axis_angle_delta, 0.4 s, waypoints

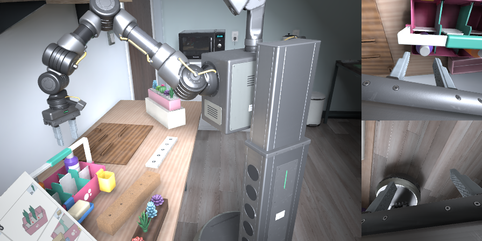R 505 -416 35, 0 0 -100, 0 -100 0, 110. L 193 687 193, 0 0 -100, -57 82 0, 48. Camera -721 677 604, 83 -39 -40, -44 -90 -4

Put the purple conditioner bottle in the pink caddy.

right position: 0.0 -0.1 0.0; rotation: 0.63 0.48 -0.61 0.1
left position: 5.7 -7.4 2.0; rotation: -0.55 0.14 0.82 0.6
